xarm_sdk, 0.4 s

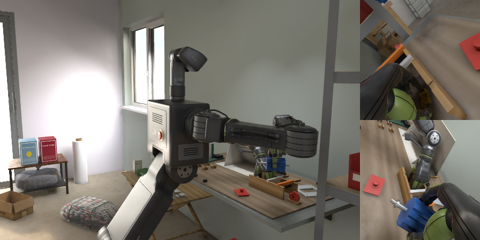R 416 -147 200, 1 1 -100, 57 82 2, 53, tips 14 14 124, 23 82 125, 6 82 125, -10 43 56, -22 42 51. L 522 32 28, -1 -8 -100, 9 99 -8, 23, tips 15 -20 125, 15 -73 125, 6 -44 74, -10 -40 66, -21 -39 60. Base. Camera -481 -1157 571, 40 90 -14, 91 -41 0
right.set_servo_cartesian([416.0, -146.9, 199.9, 179.1, -0.2, 145.2])
right.set_gripper_position(466)
right.move_thumb(14.5, 14.2, 124.4)
right.move_index(23.5, 81.8, 125.4)
right.move_middle(6.1, 81.9, 125.4)
right.move_ring(-10.5, 42.7, 56.2)
right.move_little(-22.0, 41.6, 51.0)
left.set_servo_cartesian([521.7, 32.2, 28.2, -175.6, -0.4, 174.9])
left.set_gripper_position(201)
left.move_thumb(14.8, -20.5, 124.7)
left.move_index(15.3, -72.8, 125.5)
left.move_middle(6.3, -43.6, 74.1)
left.move_ring(-9.5, -40.5, 65.8)
left.move_little(-21.3, -39.3, 59.7)
base.move(0.0, 0.0, 0.0)

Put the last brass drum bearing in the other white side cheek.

right.set_servo_cartesian([416.1, -147.0, 200.6, 179.1, -0.1, 145.2])
right.set_gripper_position(336)
right.move_thumb(17.6, 56.3, 110.4)
right.move_index(21.8, 59.4, 121.4)
right.move_middle(5.5, 58.4, 119.0)
right.move_ring(-10.7, 43.0, 56.1)
right.move_little(-21.6, 41.6, 51.0)
left.set_servo_cartesian([521.8, 32.4, 27.8, -175.6, -0.3, 174.9])
left.set_gripper_position(125)
left.move_thumb(14.8, -26.5, 124.7)
left.move_index(15.3, -67.8, 125.5)
left.move_middle(6.2, -43.8, 73.3)
left.move_ring(-9.6, -40.4, 65.9)
left.move_little(-20.6, -39.5, 59.2)
base.move(0.0, 0.1, 0.0)
